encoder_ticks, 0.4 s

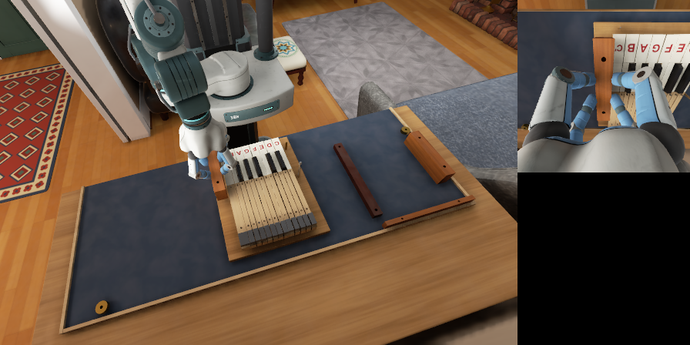R joints 74 -86 -1 138 0 43 -33, 352 -111 109, 0 0 -100, 72 70 0, 38, tips 0 -29 156, 29 0 157, 0 29 157, -29 0 157. Torso joints 540. Base. Camera 751 -75 621, -55 11 -83, 29 96 -6
2894,1074,2032,3620,2049,2540,1672,38,0,-29,156,29,0,157,0,29,157,-29,0,157,540,0,0,2048

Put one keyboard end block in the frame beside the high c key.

2891,1077,2050,3630,2049,2511,1672,24,0,-12,149,0,1,142,1,1,143,-1,0,142,540,0,0,2048
